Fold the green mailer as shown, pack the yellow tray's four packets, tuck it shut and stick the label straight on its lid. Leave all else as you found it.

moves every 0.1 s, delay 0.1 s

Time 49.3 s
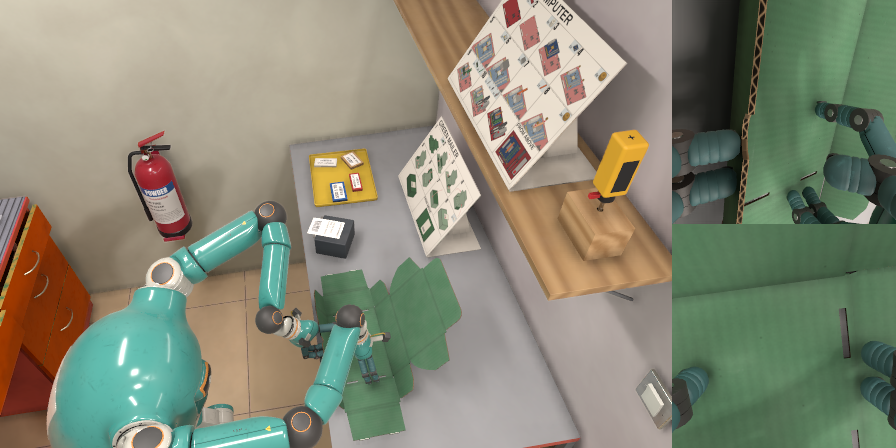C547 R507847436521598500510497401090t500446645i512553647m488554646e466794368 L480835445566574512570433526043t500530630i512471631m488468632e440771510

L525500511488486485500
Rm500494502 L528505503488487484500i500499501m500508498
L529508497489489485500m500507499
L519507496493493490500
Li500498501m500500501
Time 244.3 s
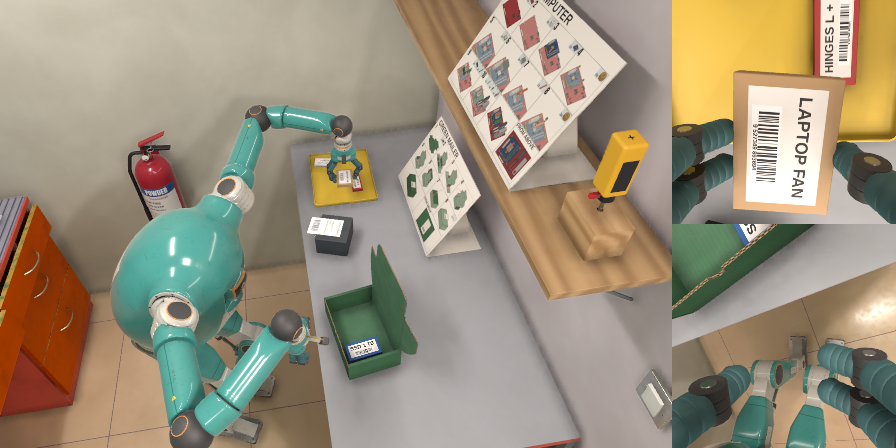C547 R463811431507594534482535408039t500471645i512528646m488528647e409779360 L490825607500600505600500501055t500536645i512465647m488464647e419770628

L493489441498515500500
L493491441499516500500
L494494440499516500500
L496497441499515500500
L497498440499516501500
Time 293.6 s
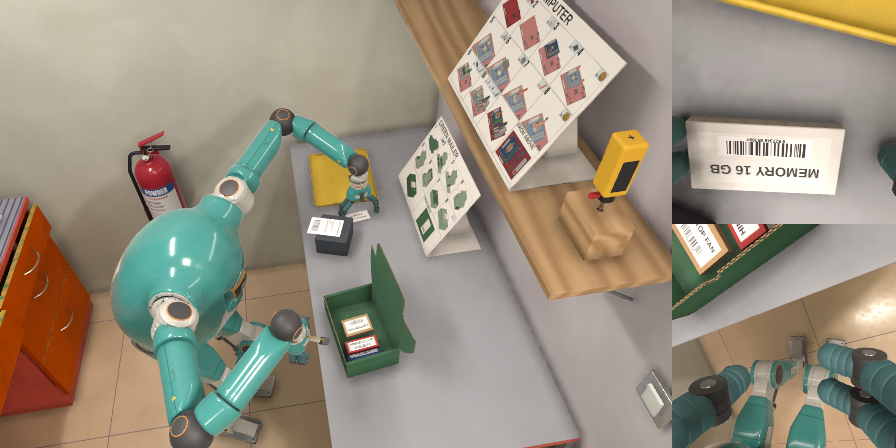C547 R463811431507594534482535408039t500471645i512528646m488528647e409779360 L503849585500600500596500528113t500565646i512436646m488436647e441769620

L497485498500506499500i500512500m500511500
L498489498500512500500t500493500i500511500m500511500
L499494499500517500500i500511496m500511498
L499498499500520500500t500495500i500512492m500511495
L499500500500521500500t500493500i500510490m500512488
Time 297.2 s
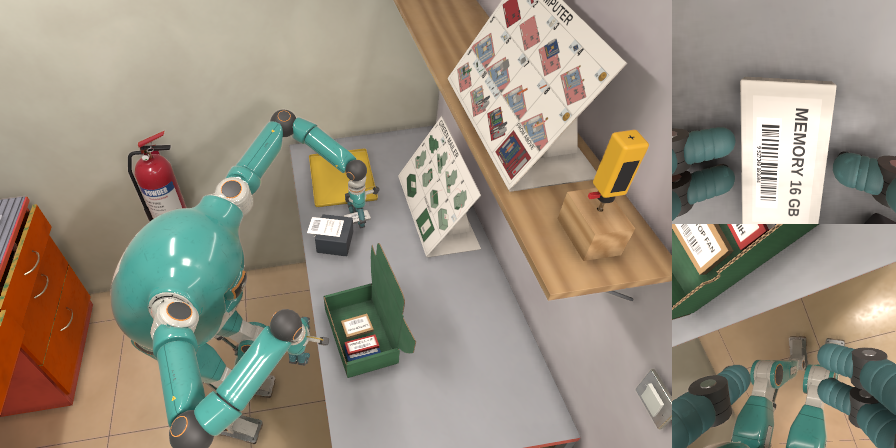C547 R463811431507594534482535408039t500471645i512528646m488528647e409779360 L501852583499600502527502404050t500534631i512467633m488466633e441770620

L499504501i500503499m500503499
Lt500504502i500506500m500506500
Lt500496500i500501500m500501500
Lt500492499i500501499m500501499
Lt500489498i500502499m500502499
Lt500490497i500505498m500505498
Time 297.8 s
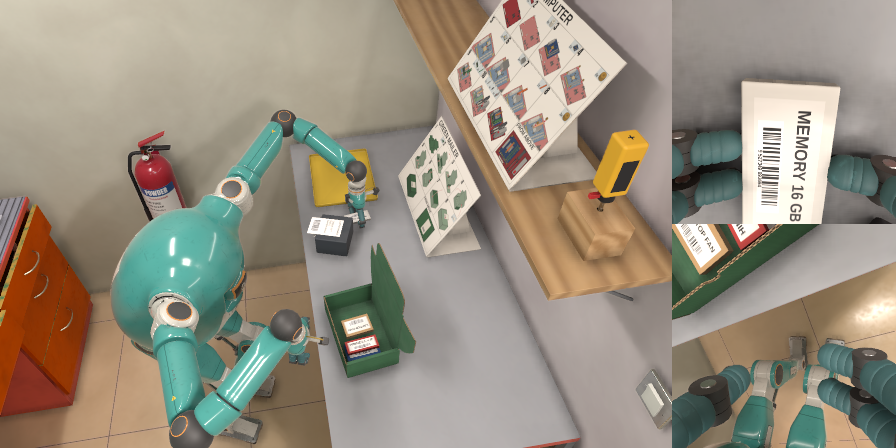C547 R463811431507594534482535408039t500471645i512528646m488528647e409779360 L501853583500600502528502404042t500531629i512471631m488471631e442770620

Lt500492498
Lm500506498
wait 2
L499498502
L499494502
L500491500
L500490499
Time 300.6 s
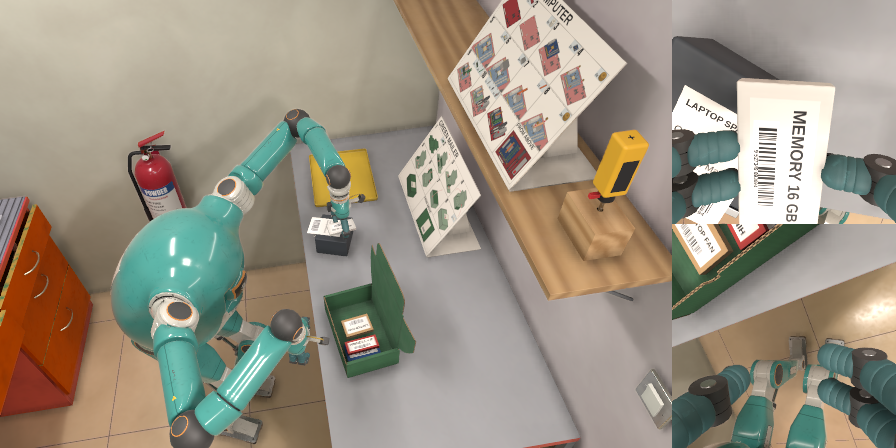C547 R463811431507594534482535408039t500471645i512528646m488528647e409779360 L488823544500600503528503404040t500527629i512471630m488470630e454763609

L492501451e530495467
L498502451e530495461
L501503451e528497459
L502503451e525498458
L504503451e522498456
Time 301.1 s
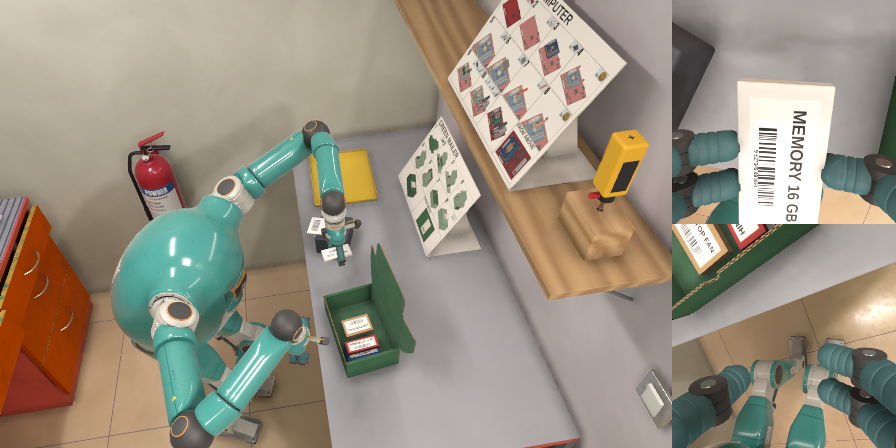C547 R463811431507594534482535408039t500471645i512528646m488528647e409779360 L484823517499600503528503404040t500527629i512471630m488470630e470760589

L508504452
L512505453
L514505453
L515505454
L516507454
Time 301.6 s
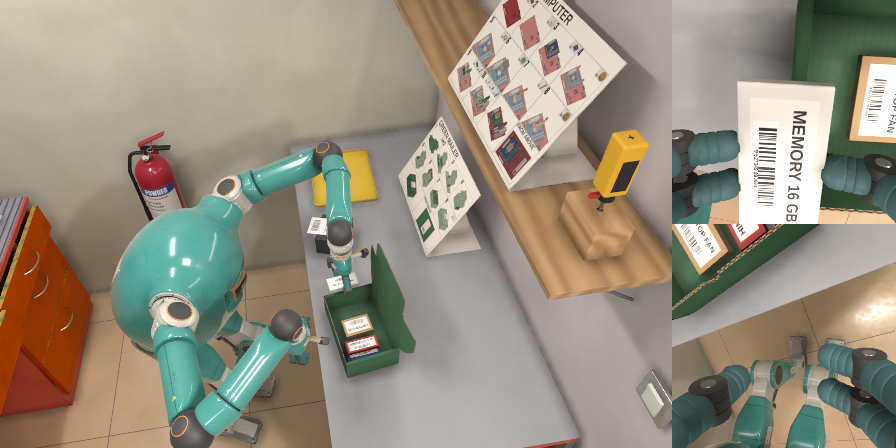C547 R463811431507594534482535408039t500471645i512528646m488528647e409779360 L488826487499600503528503404040t500527629i512471630m488470630e480761563

L515514457
L513523462e503513462
L509531476e503516473
L504533490e503516490
L502531497
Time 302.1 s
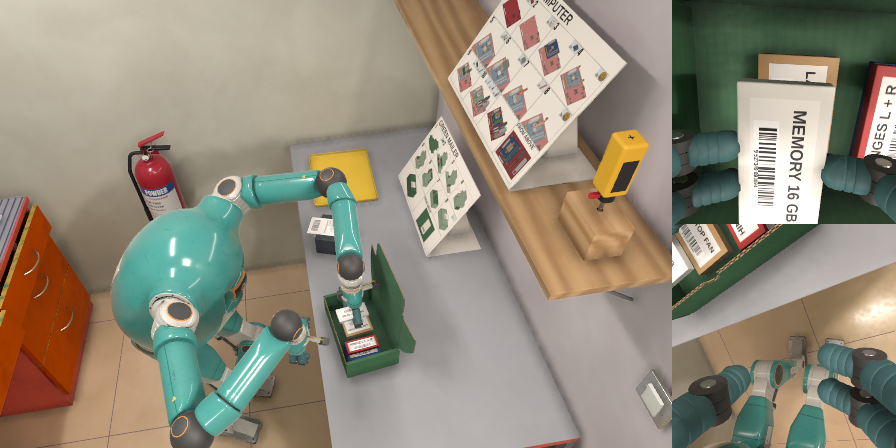C547 R463811431507594534482535408039t500471645i512528646m488528647e409780360 L494838468499600503528503404040t500527629i512471630m488471630e483768541

L501525499
L501521500
L500514500t500492497m500505499
L500507501
L500503500
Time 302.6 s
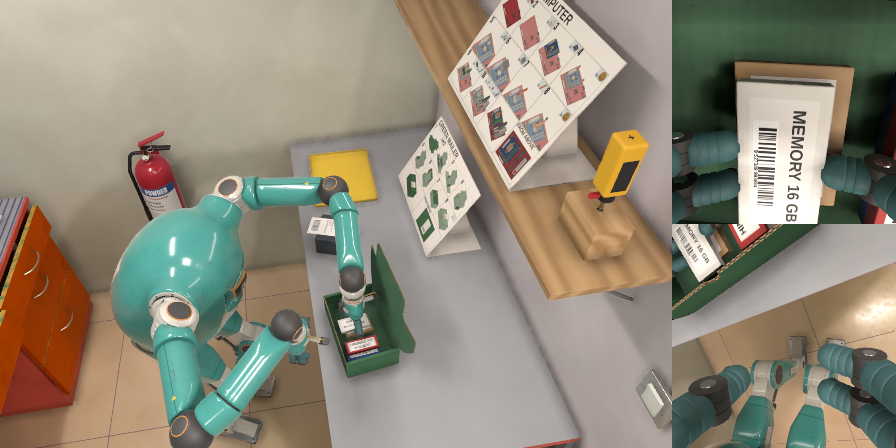C547 R463811431507594534482535408039t500471645i512528646m488528647e409779360 L495849468499600502528502404040t500527629i512470630m488470631e484775539

hold
hold
L500501500
L500502500
hold
L500502500
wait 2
Lt500496498i500503499m500503499
Lt500500501i500501500m500501500
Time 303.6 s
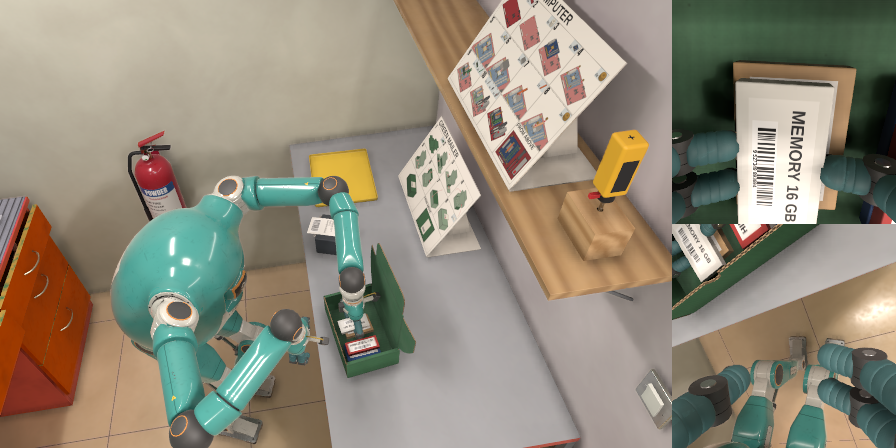C547 R463811431507594534482535408039t500471645i512528646m488528647e409779360 L495849468499600502528502404040t500527629i512470630m488470631e484775539

Lt500502500i500499500m500499500
Lt500503501i500497502m500497502
Lt500503501i500497503m500497503
hold
Lt500502500i500497502m500497502
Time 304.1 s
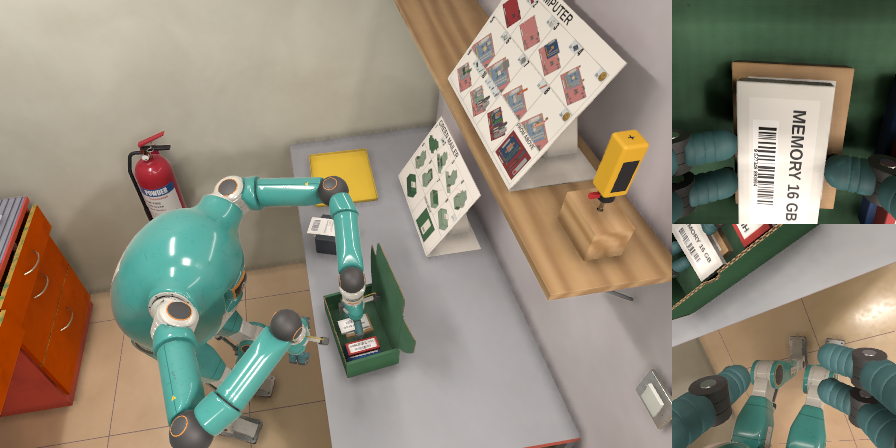C547 R463811431507594534482535408039t500471645i512528646m488528647e409779360 L495849468499600502528502404045t500530630i512468632m488468632e484775539

Li500497502m500496502
Lt500502500m500496503
Lt500501500i500496503
Lm500495503
Li500499500
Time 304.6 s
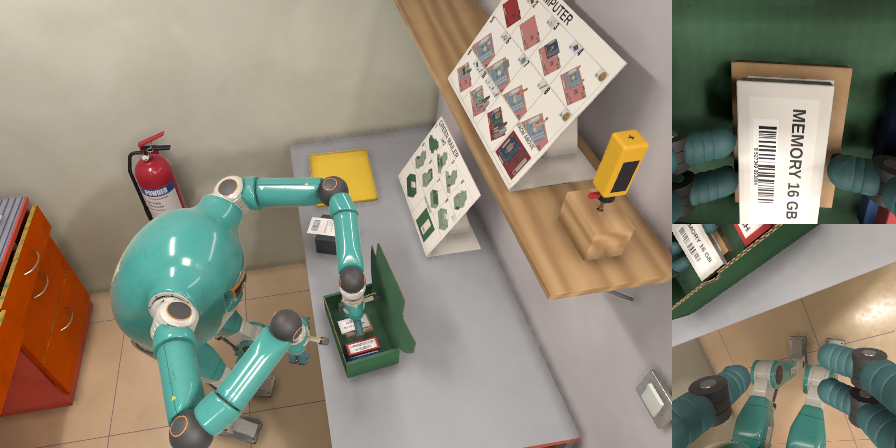C547 R463811431507594534482535408039t500471645i512528646m488528647e409779360 L495849468499600502528502404048t500532630i512465634m488468632e484775539

Li500502498
L499503501m500494503
L499502501t500499499i500501498
Lm500493503
L500486501t500501502m500502498
L499460501m500504497
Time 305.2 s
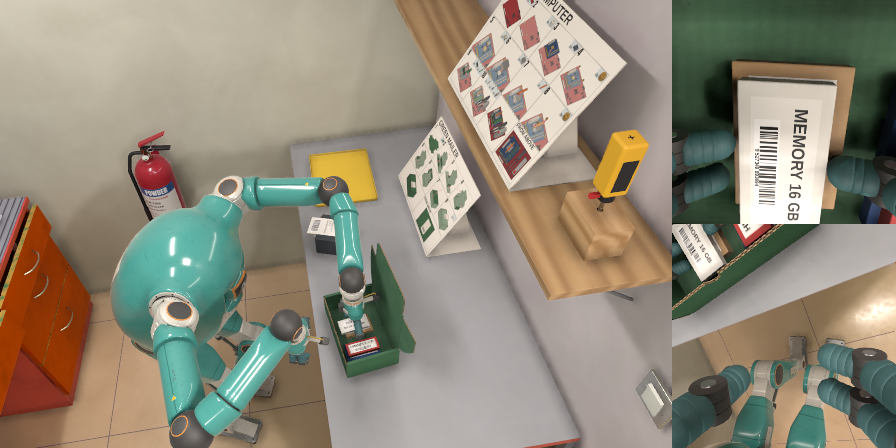C547 R463811431507594534482535408039t500471645i512528646m488528647e409779360 L495849468499600502528503404050t500531629i512467632m488462635e484775539

L496443505499501500500
L490444511498503500500t500501500
L482454523496506501500t500501500
L475468539492511501500e493484555
L471479550489514501500t500501500e488491571
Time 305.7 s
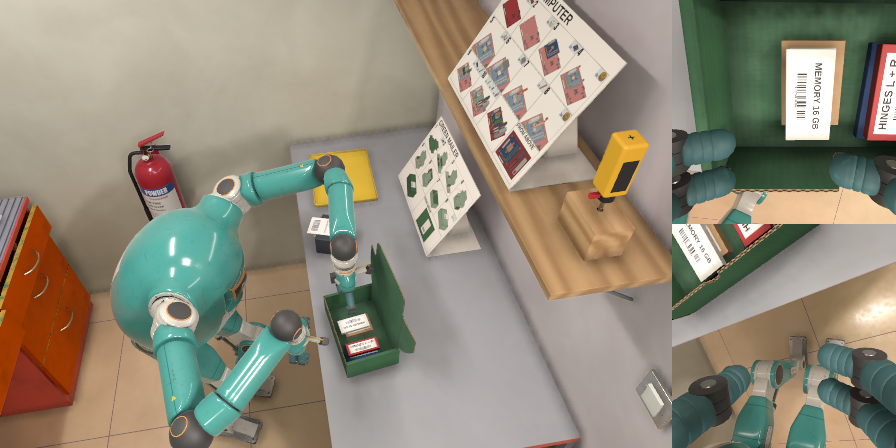C547 R463811431507594534482535408039t500471645i512528646m488528647e409779360 L489822476499600497521497402049t500533631i512467632m488466632e482763549

L471484555489515501500e482499576
L473487556489515501500e474503576
L474488557489515500500
L475489558488515499500
L475490559488515499500
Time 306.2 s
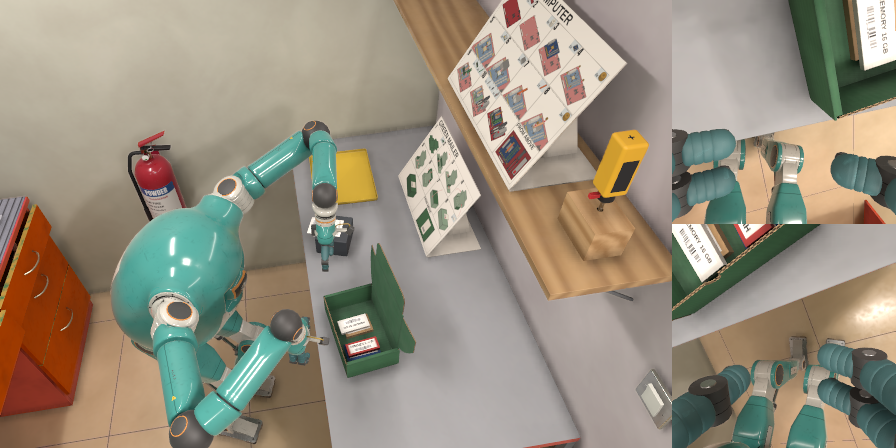C547 R463811431507594534482535408039t500471645i512528646m488528647e409779360 L475814506496597476493476403050t500534631i512467632m488466632e470761590

L481492545491511499500
L491496521
hold
hold
hold
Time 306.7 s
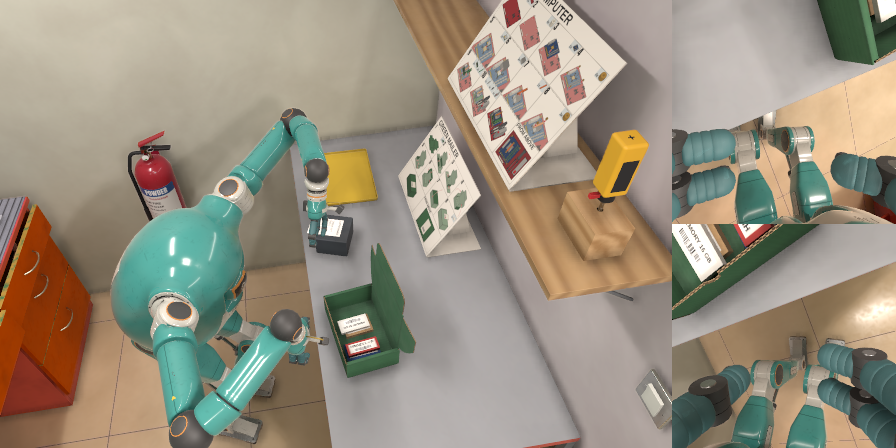C547 R463811431507594534482535408039t500471645i512528646m488528647e409779360 L469811521493594466481466408050t500534631i512467632m488466632e451764612

hold
Li500500501
Lt500505505i500495505m500496504
Lt500514512i500483513m500483512
Lt500528515i500474514m500474514
Lt500533509i500471509m500471509
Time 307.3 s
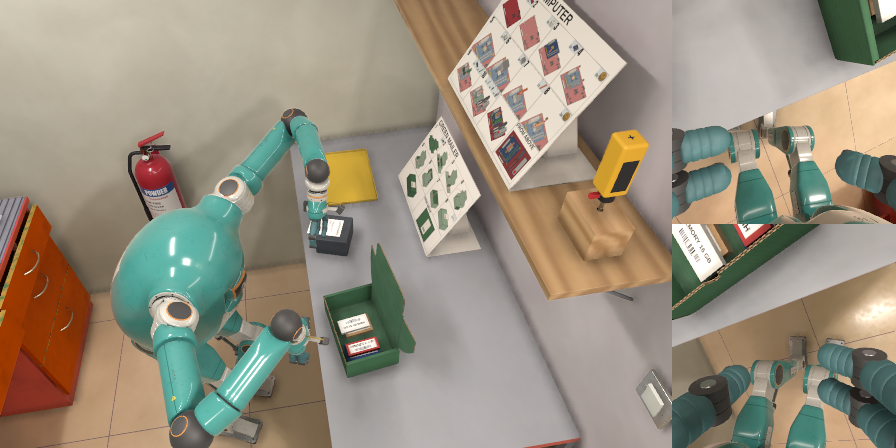C547 R463811431507594534482535408039t500471645i512528646m488528647e409779360 L469811521493594467481466408063t500540637i512460638m488460638e451764612

Lt500521503
Lt500514499
Lt500506499i500493500m500493500
Li500495499
hold
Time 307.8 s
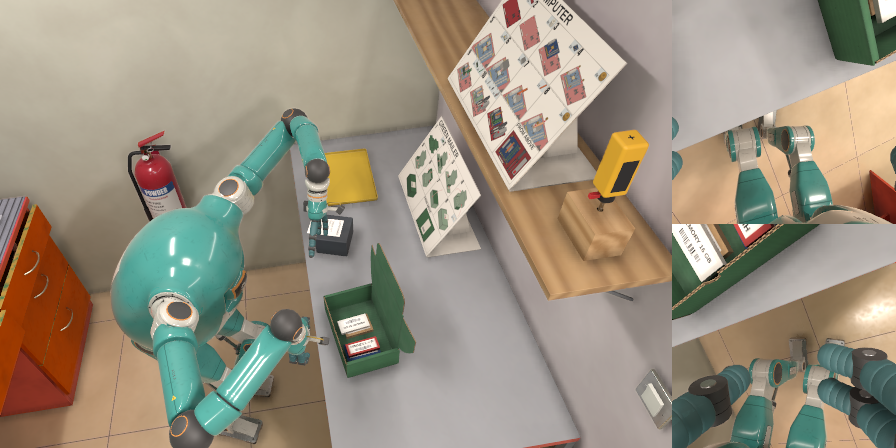C547 R463811431507594534482535408039t500471645i512528646m488528647e409779360 L469811521493594467481466408126t500574646i512429647m488429647e451764612

B500498502
B499495505
B499490508
B498486511
B498483515
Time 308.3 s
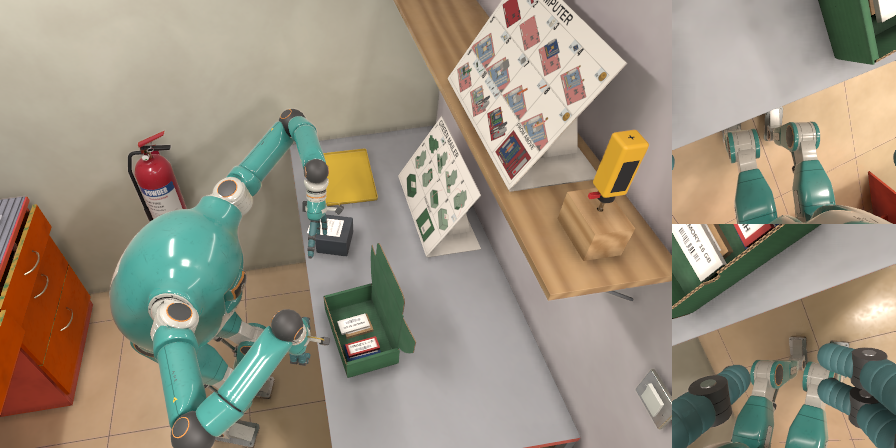C547 R463811430506594534483535408039t500471645i512528646m488528647e410779359 L468811520494594466483466408126t500575646i512426646m488425647e449764611

B498480518
B497476521
B497474523
B497471526
B496468528
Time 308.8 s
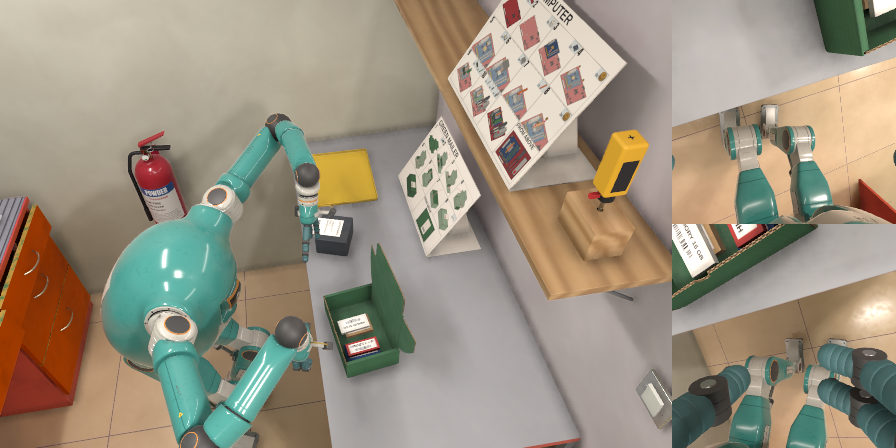C547 R464811426504594534490535407039t500471645i512528646m488528647e417779350 L462811516496594466489466407126t500575646i512426646m488426647e437764605

B496466529
B496465531
B496464532
L500500500500501500500 B496463532
L500500500 B496462533
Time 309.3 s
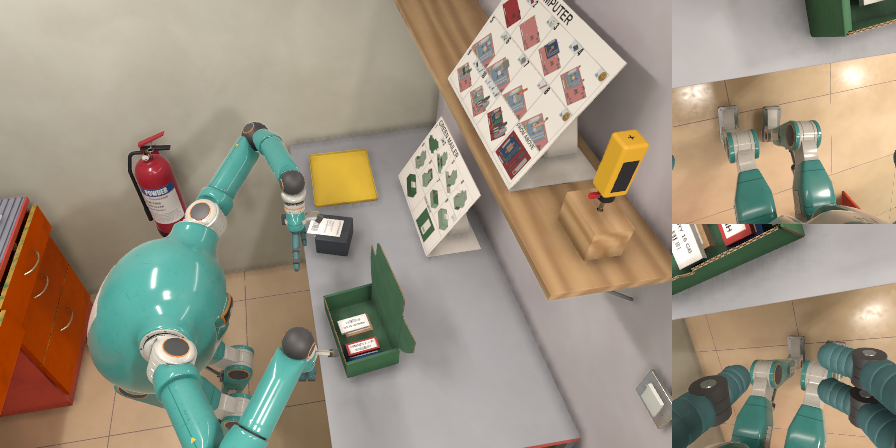C547 R466811419500594535500535406039t500471645i512528646m488528647e428779339 L455811509500594466499466406126t500575646i512426646m488426647e419764594

B496462533
B497463533
B497464532
B496465531
B496466529
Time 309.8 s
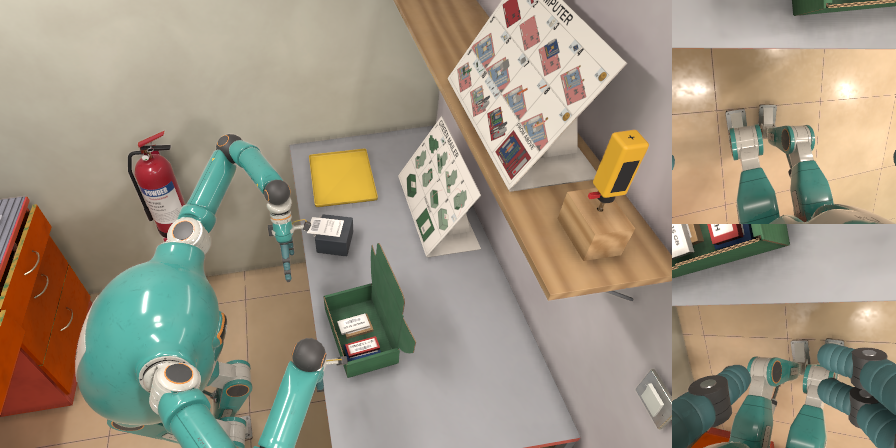C547 R470811411495594534513535407039t500471645i512528646m488528647e443779327 L447811498504594466511466407126t500575646i512426646m488426647e401764579

B496468528
B497471526
B497473524
B497476521
B498480518
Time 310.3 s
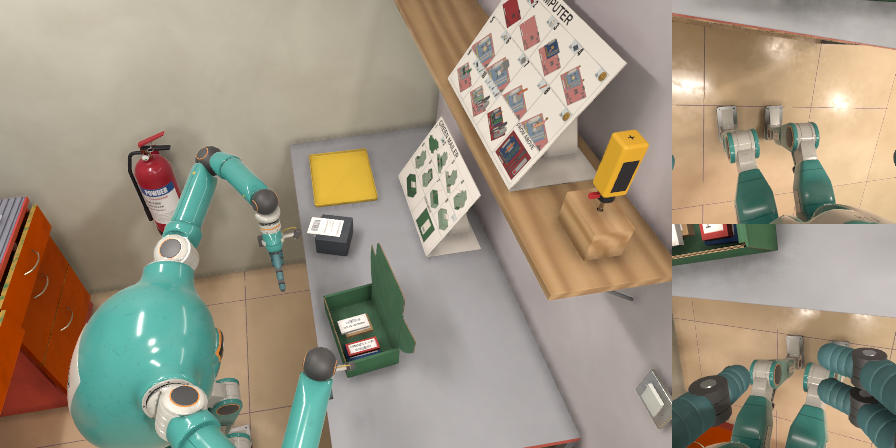C547 R474811406492594534523535409039t500471645i512528646m488528647e455779319 L441811490508594467521466408126t500575646i512426646m488426647e387764565

B498483515
B498486512
B499490509
B499494505
hold
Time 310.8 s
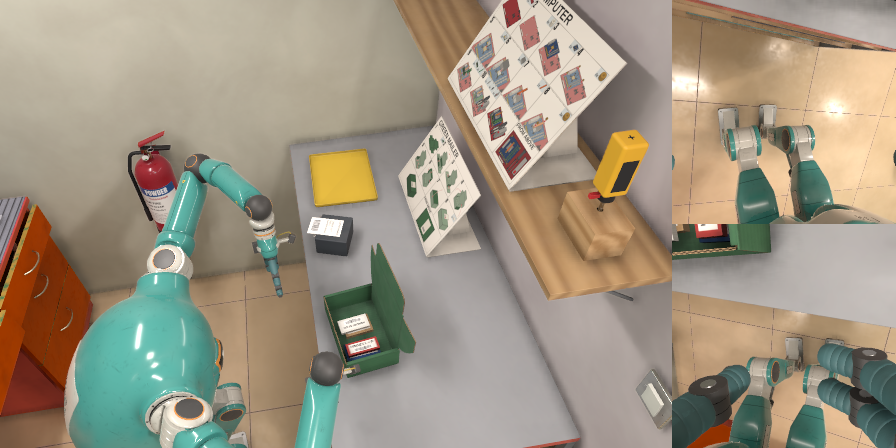C547 R476811403490594533527535410039t500471645i512528646m488528647e462779315 L439811485509594467526466410126t500575646i512426646m488426647e381764557

hold
hold
hold
hold
R510493506504508505500 L510501500500499497500t500496500i500505500m500505500
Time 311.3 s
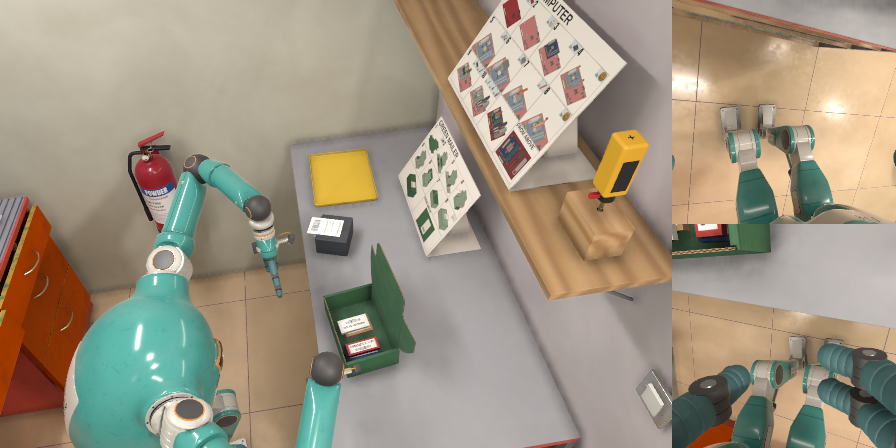C547 R476811403490594533528535410039t500471645i512528646m488528647e462779315 L439811485510594467526466410126t500575646i512426646m488426647e381764557

R520486513508517510500 L519503501499498495500t500488500i500513500m500512500
R524483516509520513500 L523503501499497494500t500489500i500512500
R524483516508519514500 L523503500499497494500t500490500i500511500m500510499
R523484516508518514500 L522503500499497494500t500493500i500511500m500510500
R523484516508518514500 L522503501499497494500t500494500i500512500m500511500
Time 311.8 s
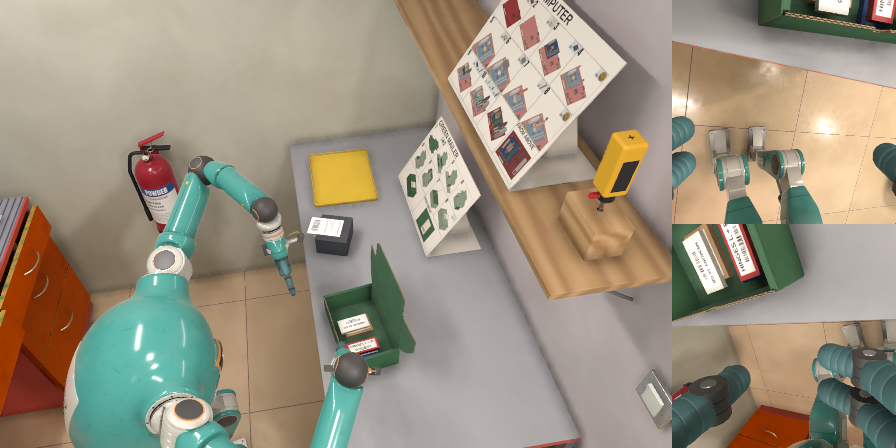C547 R487803410484585550491549413039t500471645i512528646m488528647e465781318 L450812484519592466527462412103t500561646i512441647m488440647e384765557

R523484516508518515500 L523503501500498494500t500495500i500512500m500511500
R523484516508517516500 L523503500500498494500t500494500i500512500m500510500
R523484515508516517500 L522503500499497494500t500493500i500512500m500511500
R523484516507516518500 L522503500499497494500t500492500i500512500m500511500
R522485516507515518500 L522503501499497494500t500491500i500512500m500511500e507500498
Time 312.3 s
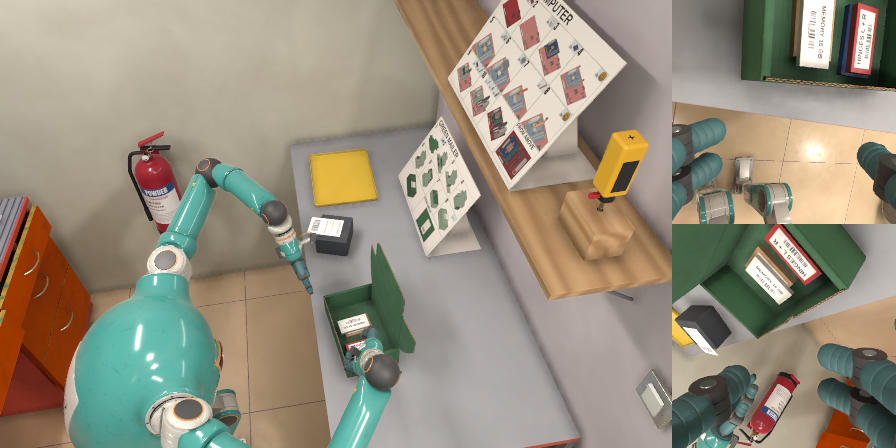C547 R500793419479570568449552431039t500471645i512528646m488528647e470783325 L462814484531589466527457414076t500552646i512460647m488457647e389767556

R523485516507514518500 L522503501499497494500t500491500i500510500m500512500
R523484516507513519500 L523503500499498493500t500491500i500505500m500510500
R523484516506512520500 L522503501499498494500t500491500i500504500m500506500
R524486515506511521500 L522503501499497494500t500489500m500504500
R526490513506511521500 L523503500499497494500t500498499m500503499
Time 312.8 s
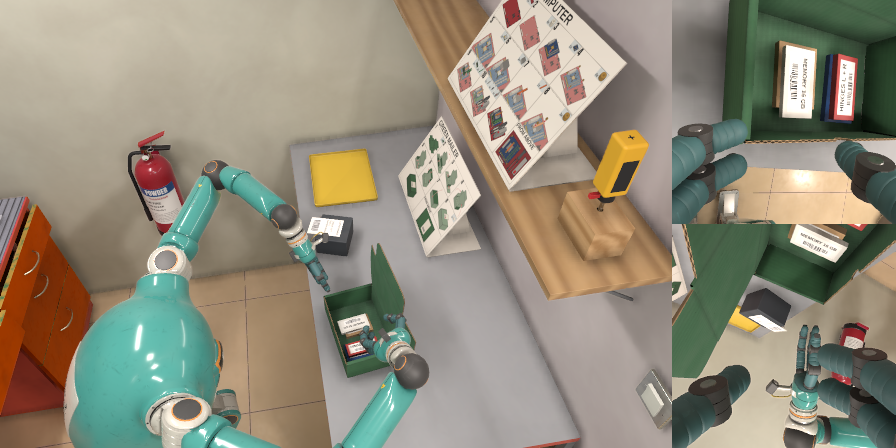C547 R513783428475552582418534454039t500471645i512528646m488528647e476785334 L475815484542584466525452416050t500538646i512471647m488471647e394769555

R528493511506510521500 L522503500499497494500t500491498i500508498m500508498
R530496511506509522500 L522503500499497494500t500497499i500501499m500501499
R531497510506508523500 L523504501499498494500t500490498i500505499m500505499
R530497509505508522500 L521504501499498494500t500498501i500496501m500496501
R518499506503505513500 L513502500t500500501
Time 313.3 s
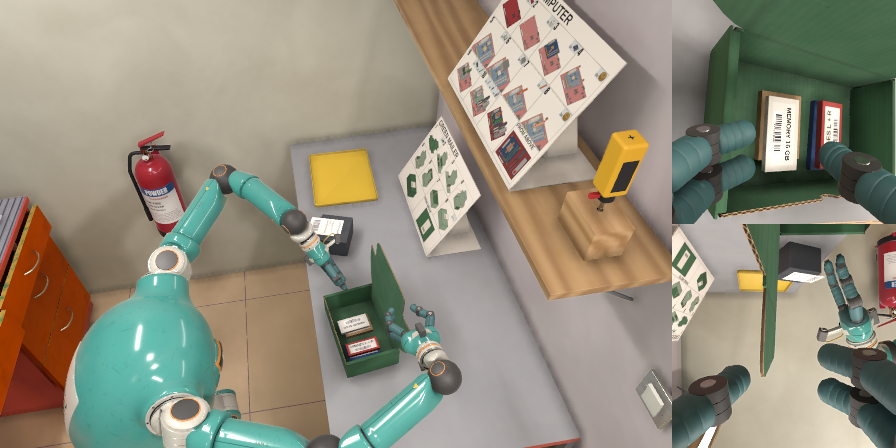C547 R529780433473530591404500471039t500471645i512528646m488528647e481787349 L488817484553578466524448418035t500528644i512476646m488476646e400772553

R505500502 L504500500500499498500m500496501
hold
L499500500
R500501502t500504500i500496500m500496500 L499501500
R497503511t500505500i500495500m500495500 L499506499
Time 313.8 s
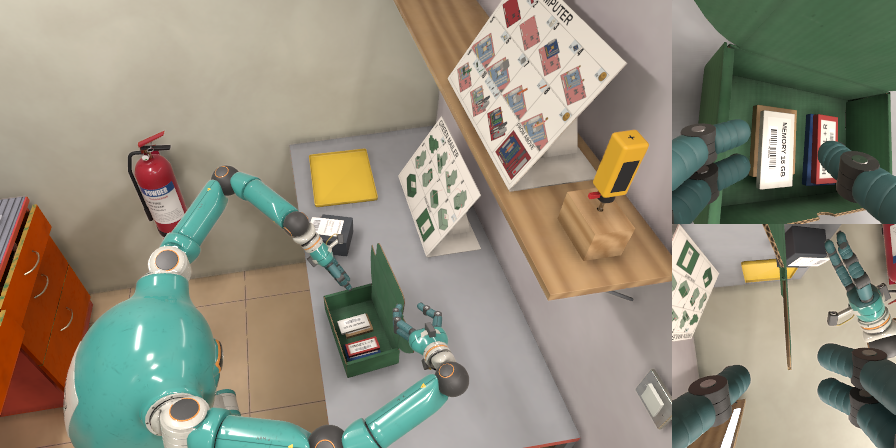C547 R532779434473526593404494474039t500471645i512528646m488528647e482787354 L490817484556576466524447419040t500529646i512472647m488472647e401773553

R492506520m500495500 L499512497
R491508524500500499500t500505500i500495500m500495500 L498515496
R492507523t500504500i500495500m500495500 L498514496
R495504514t500504500i500495500m500495500 L499510498e502501499
R498501505501500500500t500504500i500495500m500495500 L500506500e500499500
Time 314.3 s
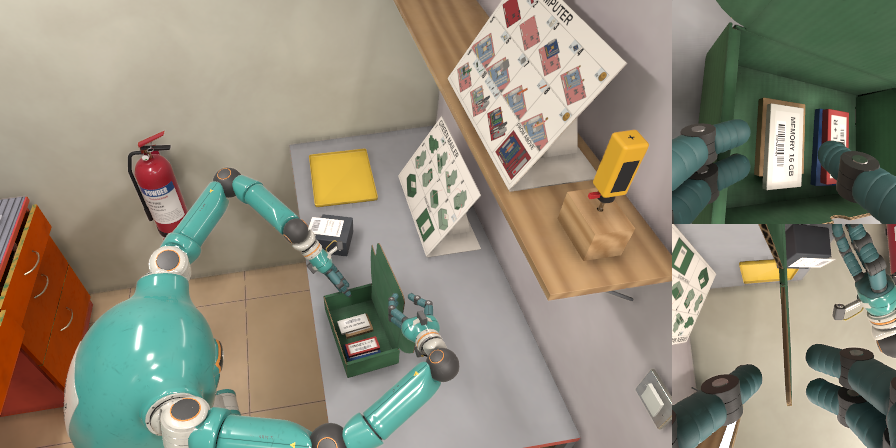C547 R529782445473526593404495474024t500479645i512520646m488520647e482789356 L489824483555576466524447419040t500529646i512472647m488472647e402775553

Rt500504500i500495500m500495500 L500504500
Rt500504500i500495500m500495500 L500505500
Rt500504500i500495500m500495500
Rt500504500i500495500m500495500
Rt500504500i500495500m500495500 L500502499
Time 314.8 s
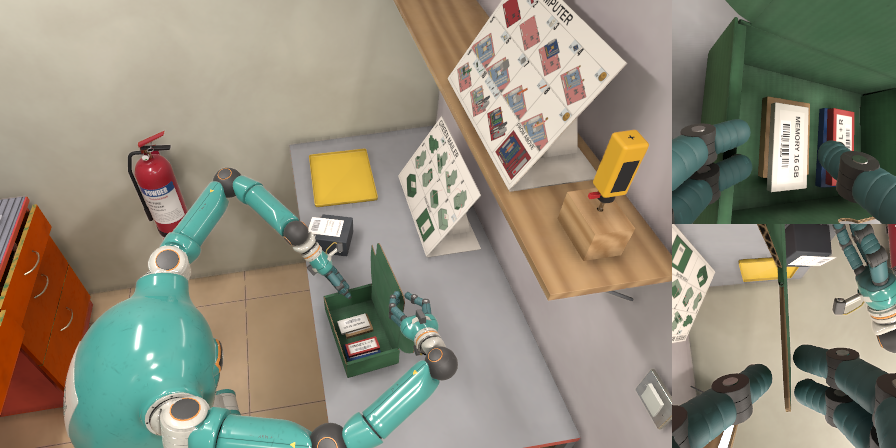C547 R528782446473526593404495474012t500484645i512514647m488513647e482790356 L489825483556576466524447419039t500529646i512472647m488473646e402775553

Rt500504500i500495500m500495500
Rt500504500i500495500m500494500 Lm500498501
Rt500504500i500495500m500495500 Lm500497501
Rt500502500i500496500
Rt500507497i500494497m500494497
Rt500516492i500489494m500488494 Lm500496501
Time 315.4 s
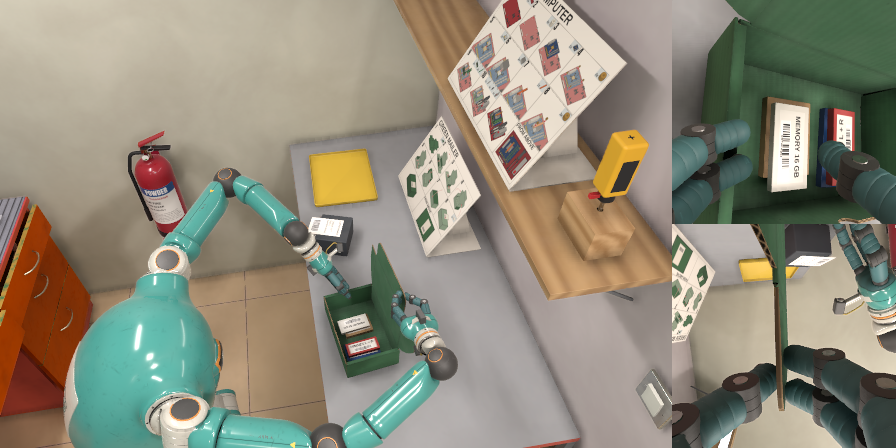C547 R528782446473526593404495474000t500489646i512507647m488507647e482790356 L489825483556576467524447419039t500529646i512472647m488474646e402775553

Rt500522488i500484491m500484491
R500500500500500499500t500521488i500485492
R497500498502498493500t500521488i500484492m500483491 L500503500m500495501
R494500497504496485500m500484492 L500505500
R493501497507494478500
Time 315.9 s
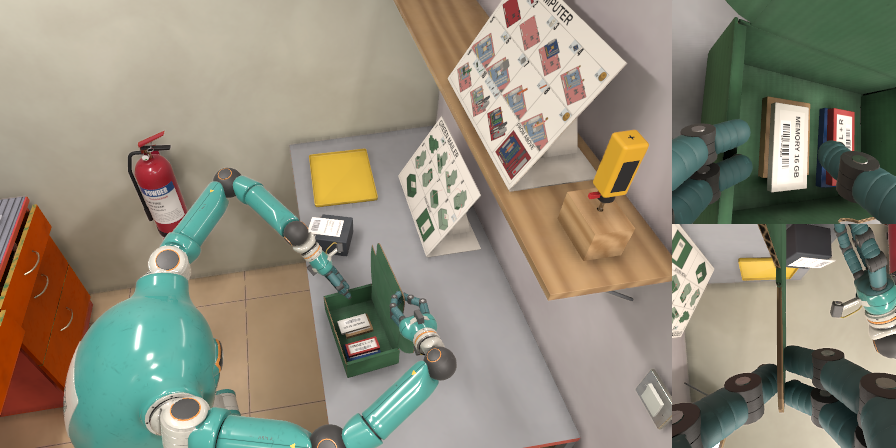C547 R527782445473526593404503472000t500491645i512506646m488505646e482790355 L489825483556576467523447419039t500529646i512472647m488474646e402775553

R493503497509492473500 Lm500494501
R492504497509492471500 Lm500493502
R492504496509492471500i500481491m500487493
R491507496509492471500 Lm500492502
R491509496509492470500i500478489m500489494
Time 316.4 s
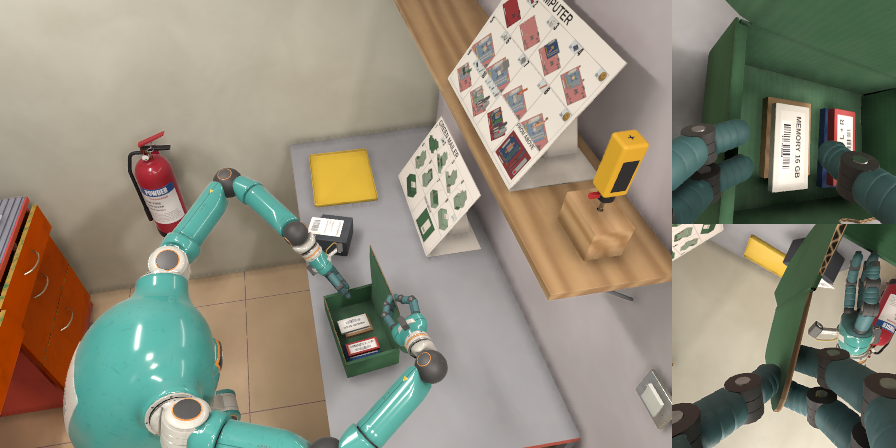C547 R522783444473526593424554463000t500491645i512509647m488502645e481795350 L489826483556576467523447418039t500529646i512472647m488474646e402776553

R491512497509491470500 Lm500491502
R492514497509491470500e497512491
R494516497509492470500 Lm500491502
R495516498509492470500 Lm500490502
R496515498509491471500
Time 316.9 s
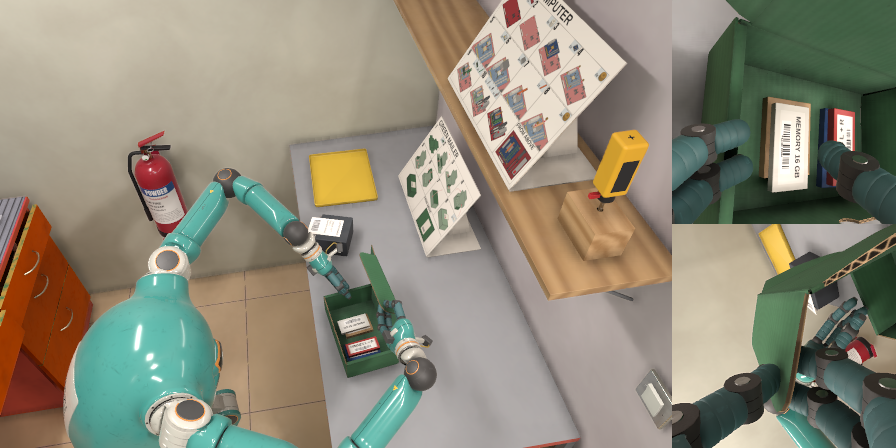C547 R517788442474526593471590467000t500491645i512508647m488503646e479801345 L489826483556576467523447418039t500529646i512472647m488474646e402776553

R497516499509491471500 Lm500489502
R499517499509491471500
R500516499508492473500
R501510500505495483500
R501505500 Lm500489503
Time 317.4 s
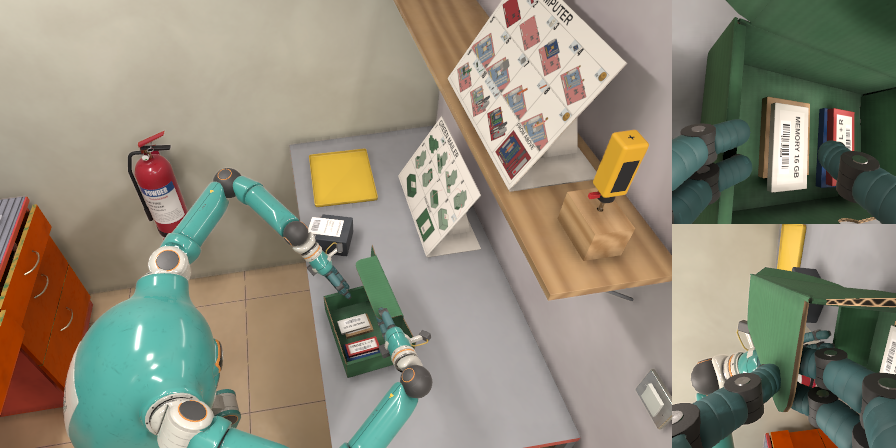C547 R515796442474526593525595481000t500491645i512507646m488504646e477809344 L489825483556576467523447419039t500529646i512472647m488473646e402776553

R501502500500499499500 Lm500488503
Ri500481491
R501501500499500502500t500516492i500485493m500490495 Lt500501500i500499500m500487502
R501497500497502511500t500506498i500495498m500497499
R501493500494505520500t500499500i500501500m500501500 Lm500487502
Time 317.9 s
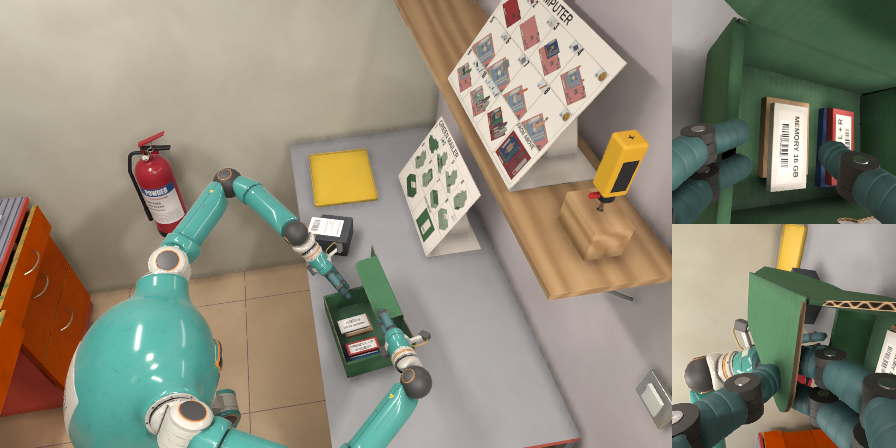C547 R516796442474526593523595480000t500491645i512507646m488504646e477810344 L489825482556576467523447419040t500529646i512472647m488473647e402776553

R502491500492506524500t500498500i500502500m500502500 Lm500486502
R502491501492507525500t500497500i500503500m500503500
R503492502492507525500t500497500i500504500m500504500 Lm500486501
R504492501492507525500t500488499i500512500m500515500
R507489494492507525500t500480499i500518500m500521500 Lm500486501
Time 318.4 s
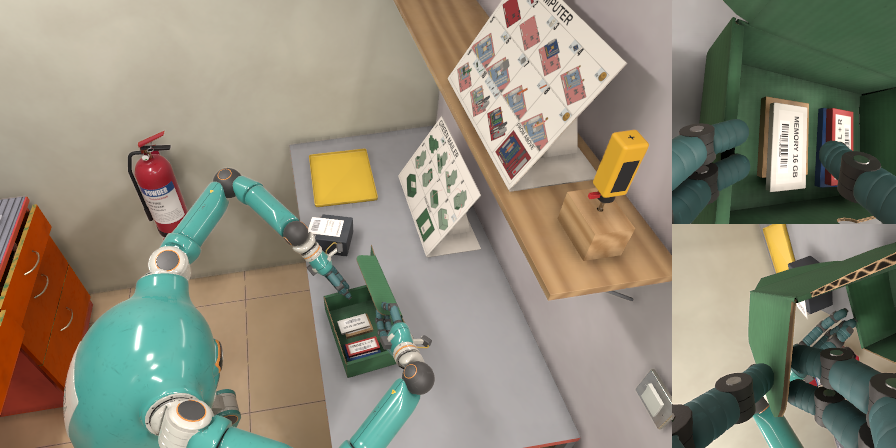C547 R516791442473526593475591468008t500485646i512511646m488508647e478805344 L489825482556576467523447419041t500530646i512471647m488472646e402776553

R510486485493506523500t500479498m500518500 L500502500m500486502
R513487474495503511500t500492500i500510500 L500483500
R513491468497500497500t500501501 L500462503
R509496475498496483500 L499452515m500501500e487480501
R504503486498492474500 L497456526500501500500m500509499
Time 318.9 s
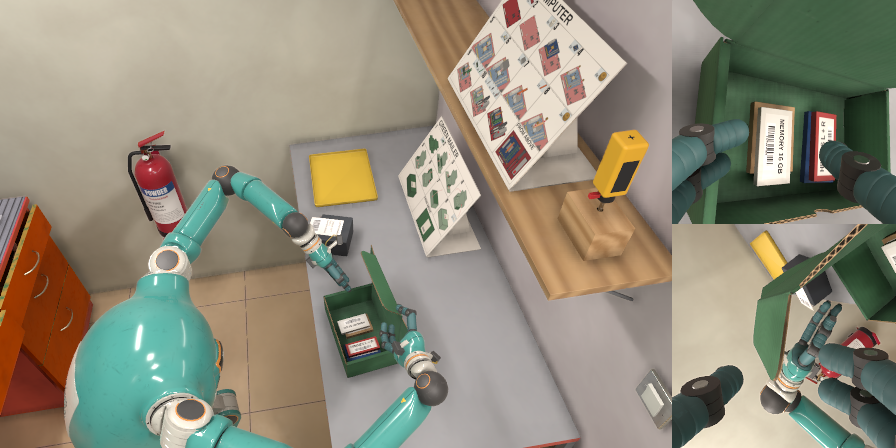C547 R522785430474530592457582462043t500468645i512529647m488528647e478798341 L489814484555576467524447419047t500530646i512471647m488459648e401773553

R502506493498490471500 L497462530501503500500m500511499
R503506494498490471500t500501500 L500468527503506499500m500507499
R504506492497488470500 L505478521508513498500m500504499
R504506492497487471500 L508490514513520497500
R503506493497486472500 L510495511514523496500
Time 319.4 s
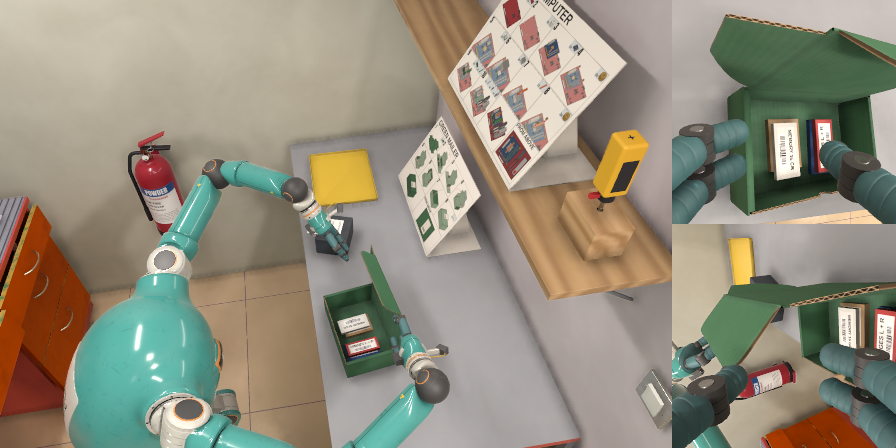C547 R524788425478548585515588454042t500470646i512529647m488529647e478793341 L490797497552578465510454412042t500530646i512471647m488470647e395767554

R503506493496485473500 L510495512513524496500
R503506492496485473500 L509494512513524496500
R503505493496484473500 L509495511513524496500
R505504496496482474500 L510495511512524496500
R507503501495481475500 L511495511511525495500e515498492
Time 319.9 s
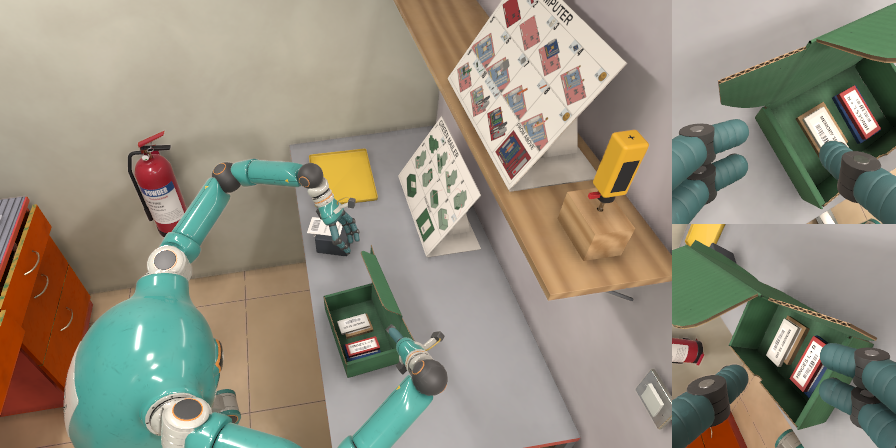C547 R526792421484565575568562461042t500470646i512529647m488529647e479790342 L495794504542583463464478409042t500530646i512471647m488471647e403768551

R508503505494481476500 L511496510510525495500
R508502506494480477500 L511497508510525495500
R509501505494479478500 L513500505510525495500
R510501506494478478500 L516502503510525495500
R509502506493477479500 L516502502509525495500
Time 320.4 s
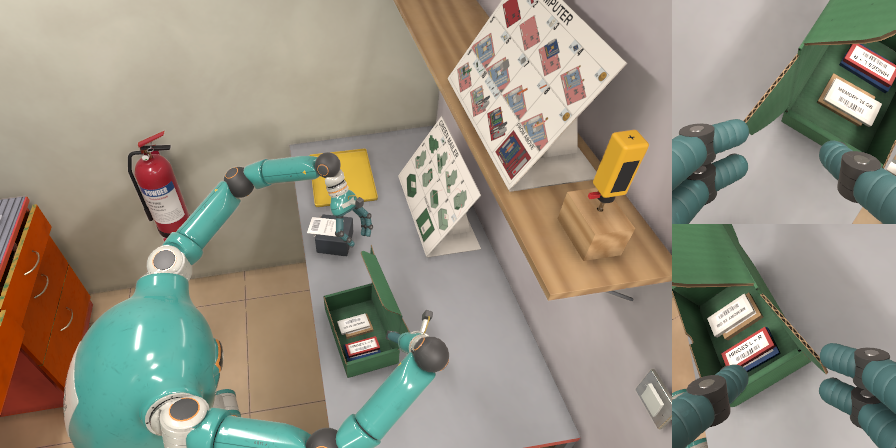C547 R531793423490579561597521489042t500470646i512529647m488529647e481784351 L502793508532586461425498434042t500530646i512471647m488471647e413768545

R509502506493477480500 L516502502508526495500
R509501506493476481500 L516503502507526495500
R509501506492477482500 L515503502507524495500
R505501503495486489500 L509502501504515496500
R501500501
